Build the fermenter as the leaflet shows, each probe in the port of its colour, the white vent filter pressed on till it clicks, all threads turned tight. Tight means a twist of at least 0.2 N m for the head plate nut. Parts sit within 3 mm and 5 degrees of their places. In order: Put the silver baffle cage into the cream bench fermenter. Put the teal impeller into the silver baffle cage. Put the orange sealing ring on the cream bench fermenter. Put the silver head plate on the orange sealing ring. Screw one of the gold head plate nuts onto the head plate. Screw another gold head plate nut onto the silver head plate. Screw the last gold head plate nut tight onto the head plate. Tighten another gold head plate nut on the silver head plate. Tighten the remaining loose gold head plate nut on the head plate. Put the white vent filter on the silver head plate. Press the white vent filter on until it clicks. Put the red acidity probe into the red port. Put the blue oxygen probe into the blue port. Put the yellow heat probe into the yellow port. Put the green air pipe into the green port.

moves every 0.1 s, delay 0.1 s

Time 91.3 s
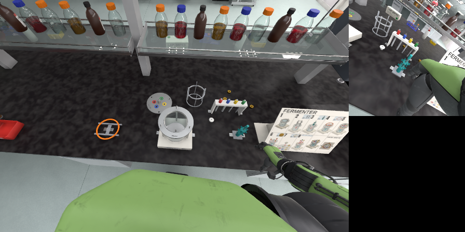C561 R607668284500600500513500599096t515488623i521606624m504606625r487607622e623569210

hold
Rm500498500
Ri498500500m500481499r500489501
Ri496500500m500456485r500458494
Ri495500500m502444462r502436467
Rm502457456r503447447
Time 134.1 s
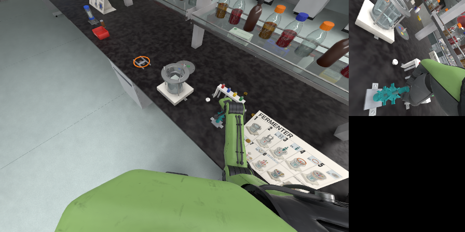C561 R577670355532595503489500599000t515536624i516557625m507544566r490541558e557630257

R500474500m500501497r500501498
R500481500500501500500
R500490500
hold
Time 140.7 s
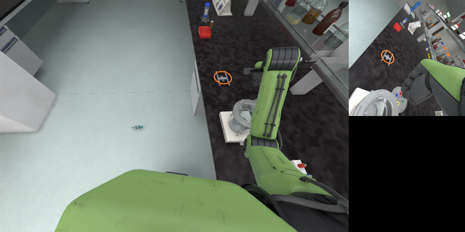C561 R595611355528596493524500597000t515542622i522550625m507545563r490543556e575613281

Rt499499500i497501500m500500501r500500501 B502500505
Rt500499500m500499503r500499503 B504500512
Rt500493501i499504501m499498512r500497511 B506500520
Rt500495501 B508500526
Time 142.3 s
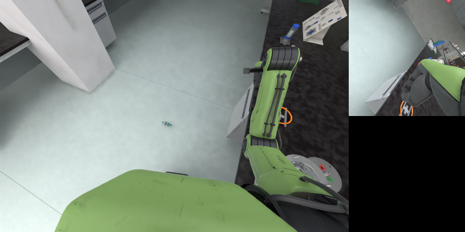C561 R594611356528596493524500597000t515536623i518548625m507543569r490540561e576613278

R499500501t501502499m500501499 B528502586
Rt501503499r500501500 B529502588
Rm500500501 B529503589
B530503591
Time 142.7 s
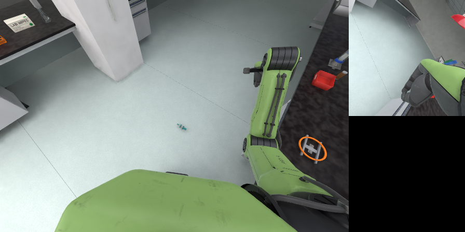C561 R594611356527596493524500597000t514536623i518548625m507544567r490541560e576613278

B530503590
B530503588
B529503589
B529503588
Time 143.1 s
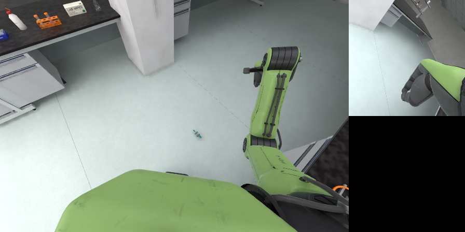C561 R594611356527596493524500597000t514536623i518548625m507544568r490541560e576613277

B529503586
B528503584
B527503582
B526502579
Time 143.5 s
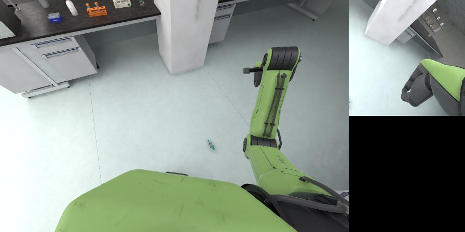C561 R594611356527596493524500597000t514536623i518548625m507544568r490541560e576613278

B525502575
B524502572
B523502570
B521502564
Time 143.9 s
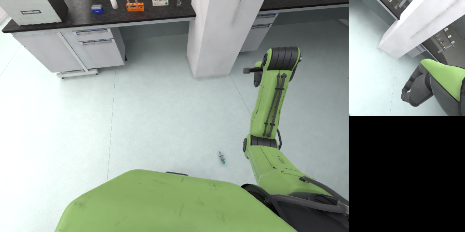C561 R594611356527596493524500597000t514536623i518548625m507544568r490541560e576613278

B519502559
B518502554
R500499498 B516502548
B514501542
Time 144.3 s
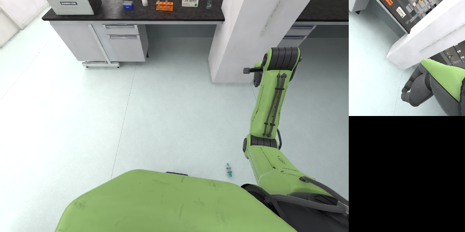C561 R594611356528596493524500597000t514536623i518548625m507544568r490541560e576613279

B512501536
B510501532
R500500499 B507501526
B505501519
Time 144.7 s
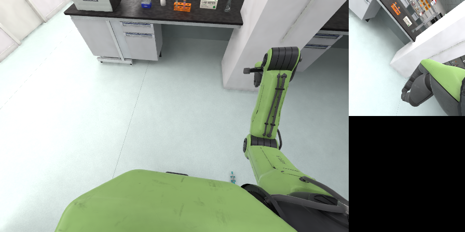C561 R594611355528596493524500597000t514536623i518548625m507544568r490541560e575613280

B503501512
B502501506
B502501502
B505501499
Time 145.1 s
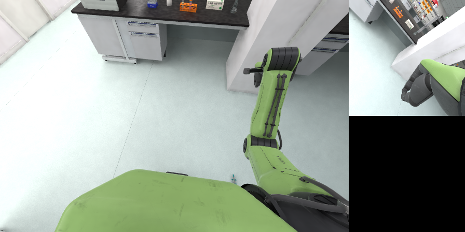C561 R595611355528596493524500597000t514536623i518548625m507544568r490541560e575613281

R500500500 B508501496
B512501492
B516501488
B520501484
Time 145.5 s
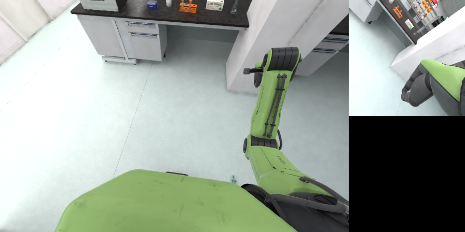C561 R595611355528596493524500597000t514536623i518548625m507544568r490541560e575613281

B523500480
B526500476
B530500474
B533499472
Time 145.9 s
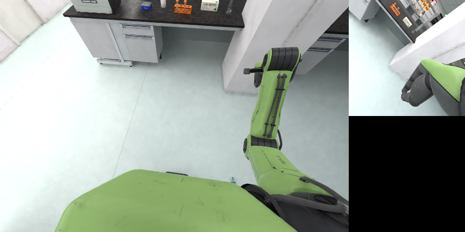C561 R595611355528596493524500597000t514536623i518548625m507544568r490541560e575613280

R501500501 B536499468
B540498466
R501500500 B544498466
B547498465
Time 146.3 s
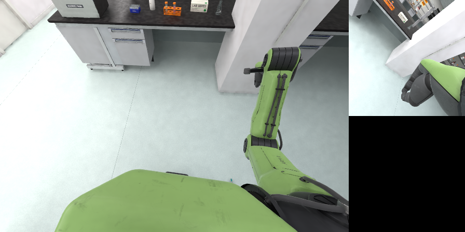C561 R595611355528596493524500597000t514536623i518548625m507544568r490541560e574613280

B549497465
B552497463
B555497463
B558496464
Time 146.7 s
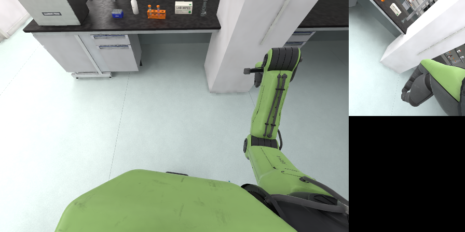C561 R595611355528596493524500597000t514536623i518548625m507544568r490541560e574613279

B560496462
B563496463
B565496464
B567496462
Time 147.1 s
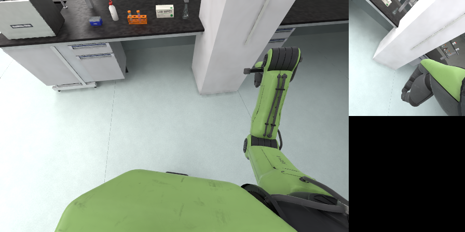C561 R595611355528596493524500597000t514536623i518548625m507544568r490541560e574613279

B569496462
B571496462
B573496461
B574496460
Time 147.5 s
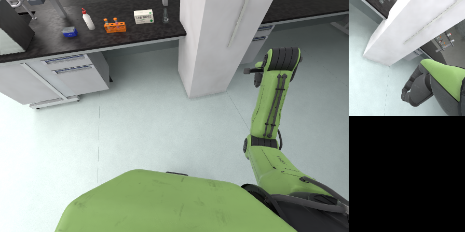C561 R595611355528596493524500597000t514536623i518548625m507544568r490541560e574613279

B576496459
B577496458
B578496457
B578496456
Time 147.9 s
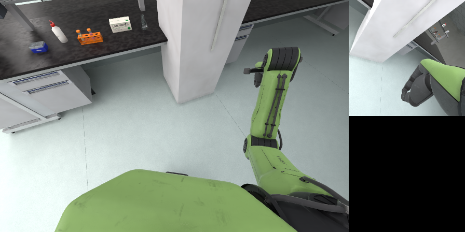C561 R595611355528596493524500597000t514536623i518548625m507544568r490541560e574613278

B580496456
B580496456
B581496456
B581496456
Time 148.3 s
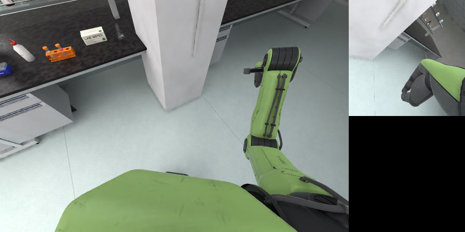C561 R595611355528596493524500597000t514536623i518548625m507544568r490541560e574613278

B581496456
B581496456
B581497456
B581497457
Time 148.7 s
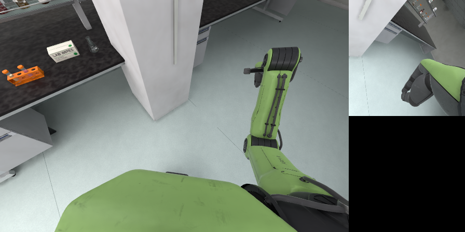C561 R595611355528596493524500597000t514536623i518548625m507544568r490541560e574613278

R501500500500500500500 B580497456
B580497455
B580497456
B578497457
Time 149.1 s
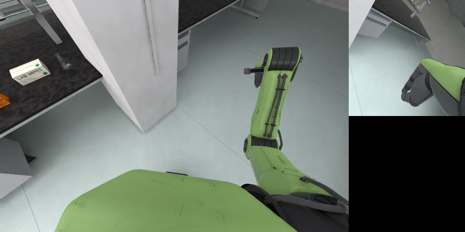C561 R595611355528596493524500597000t514536623i518548625m507544568r490541560e574613278

B577497457
B576497457
R500500499 B574497458
B572498459
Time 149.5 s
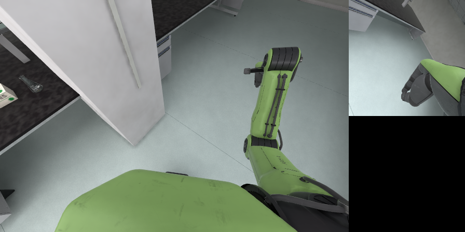C561 R595611355528596493524500597000t514536623i518548625m507544568r490541560e574613278

B571498461
B569498461
B567498461
B565498462
